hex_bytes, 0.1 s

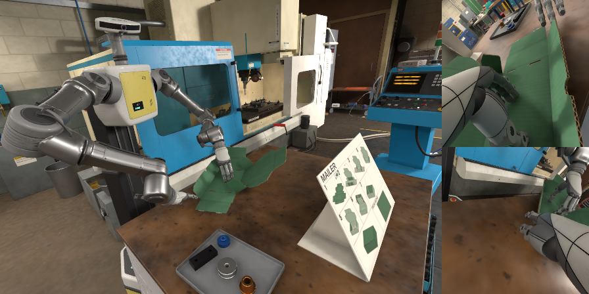R -219 546 672, 0 100 0, 29 0 96, 40, tips 30 105 101, 29 155 105, 5 166 110, -19 156 105. L -30 535 961, 9 100 0, -24 2 97, 65, tips 12 -10 134, 25 -91 136, 6 -92 135, -11 -92 131. Base. Camera 1404, -3 36 93, 100 9 0

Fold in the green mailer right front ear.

8478E581B8008008009F28008008008008008008008008008008008008008008008008008005DA800800800800800800800800800800800800800800800
